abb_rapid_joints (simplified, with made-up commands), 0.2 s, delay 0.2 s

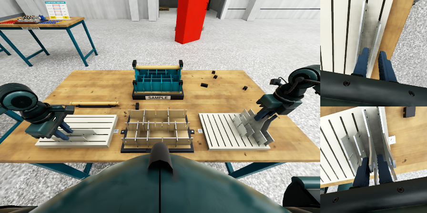R joints 110 81 -119 104 -89 81 -158, 396 -443 115, 0 0 -100, 0 -100 0, 16. L joints 74 89 -84 124 84 -81 -54, 327 380 98, 0 0 -100, -100 0 0, 20. Torso joints 443. Base. Head 0 48. Camera 108 0 509, 67 0 -74, 0 -100 0
T_ROB_R: MoveAbsJ [110.4,81.4,-119.1,103.9,-89.4,80.6,-158.4], v10, fine, tool0;
T_ROB_R: g_MoveTo 16.3;
T_ROB_L: MoveAbsJ [73.7,89.0,-84.3,124.4,83.8,-81.4,-54.0], v10, fine, tool0;
T_ROB_L: g_MoveTo 20.4;
Set_torso [443.3];
Set_base [0.0,0.0,0.0];
Set_head [-0.1,48.0];

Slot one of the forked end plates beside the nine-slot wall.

T_ROB_R: MoveAbsJ [110.3,81.5,-119.0,104.0,-89.4,80.6,-158.4], v10, fine, tool0;
T_ROB_R: g_MoveTo 2.0;
Set_base [0.0,-0.1,0.0];
